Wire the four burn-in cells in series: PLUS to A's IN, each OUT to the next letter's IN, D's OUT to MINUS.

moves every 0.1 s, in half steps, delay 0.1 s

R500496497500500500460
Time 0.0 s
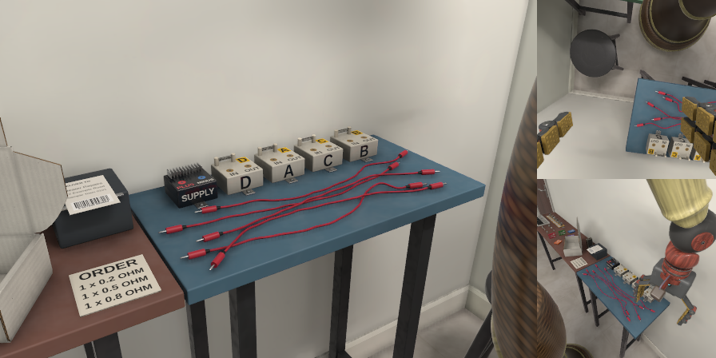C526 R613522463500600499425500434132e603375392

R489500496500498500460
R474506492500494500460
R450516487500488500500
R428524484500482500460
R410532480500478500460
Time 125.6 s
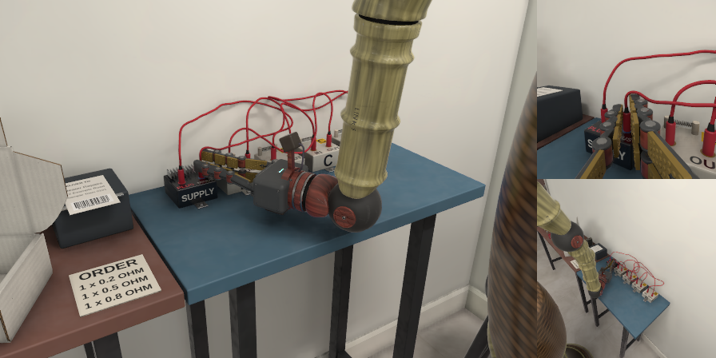C526 R472592448414499550550498586009e546491396

hold
R505506496498500497500
R502494499499500498500
R500492500500500500500
hold
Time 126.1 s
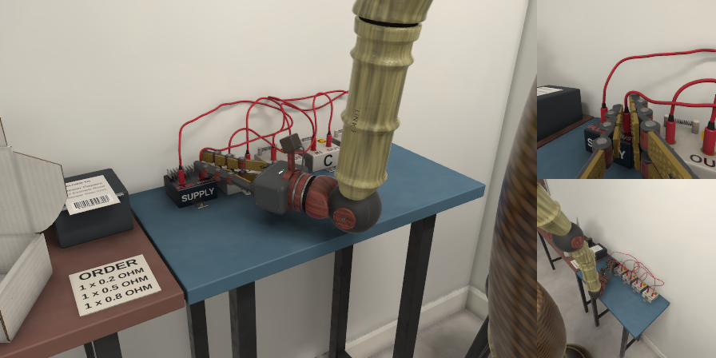C526 R472592448414499550550498586009e546490396

R503496500
R503498498500500500500
hold
hold
R503500498498500501516
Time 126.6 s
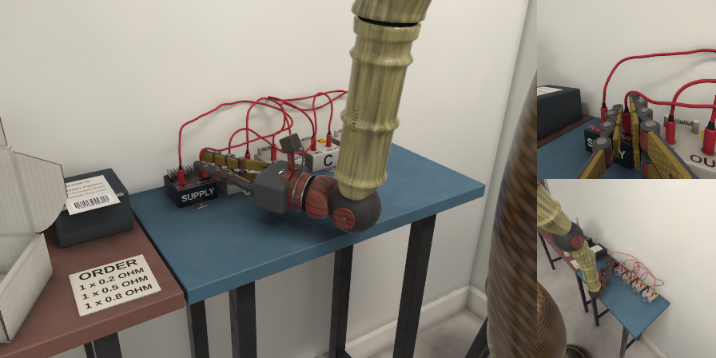C526 R472592448414499550550498586009e546490396

hold
hold
hold
R502498499
R504492499
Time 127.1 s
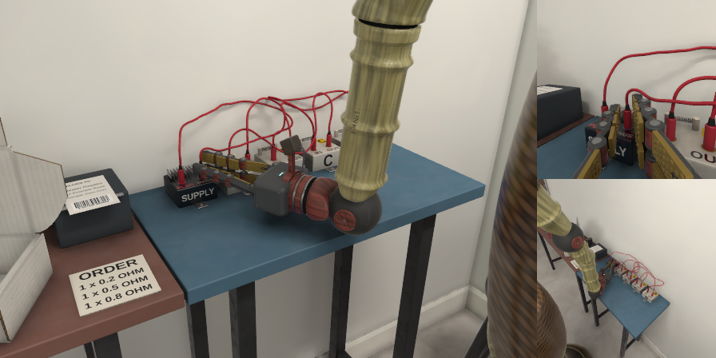C526 R472593448414499550550499586024e546491396

R518488491
R534484482499500498515
R551468472494498495500
R561448468488496491500
R562434466486496485500
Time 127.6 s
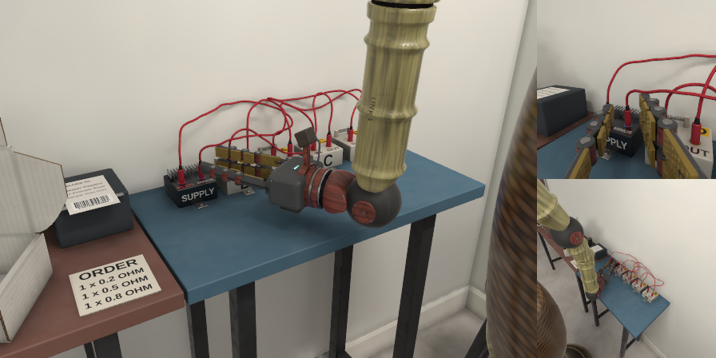C526 R482587442413505549549501587040e550479397

R559428469485496479500
R551426472487498475500
R545424474489500476500
R536436478495502479500
R526452485498502487500
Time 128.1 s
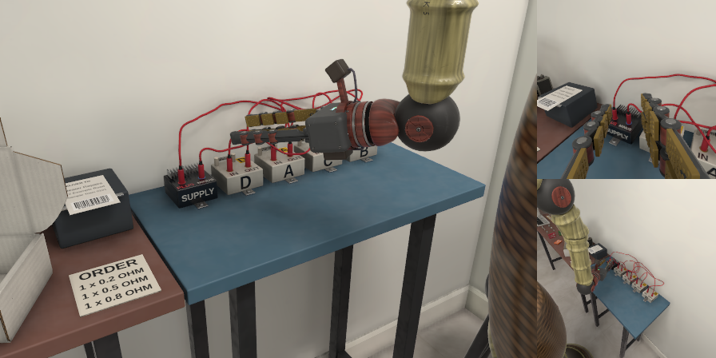C526 R495569435416528547549500587040e558446394

R514474492
R506488498
R503496500500500500500
Re458496558
Re458496558
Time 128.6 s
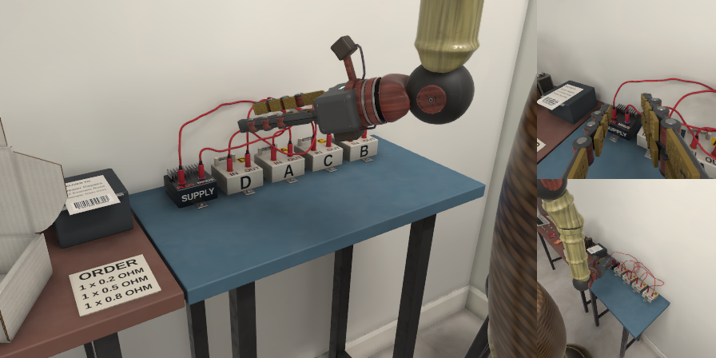C526 R496566434418531548550499587040e559441393

Re463498550
Re468502544
Re468500544
hold
hold
hold
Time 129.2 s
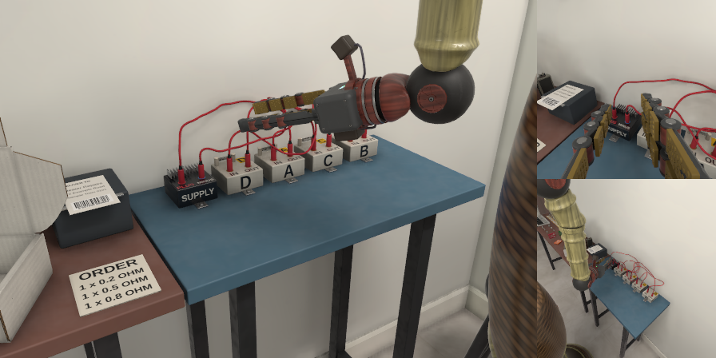C526 R496566434417530548550499587040e558441394

hold
hold
hold
hold
hold
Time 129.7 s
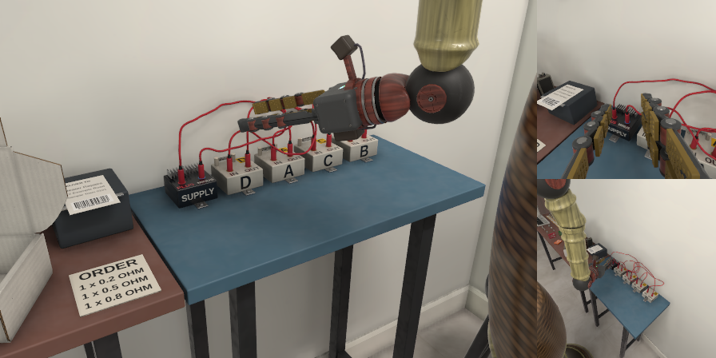C526 R496566434417530548550499587040e558441394

done
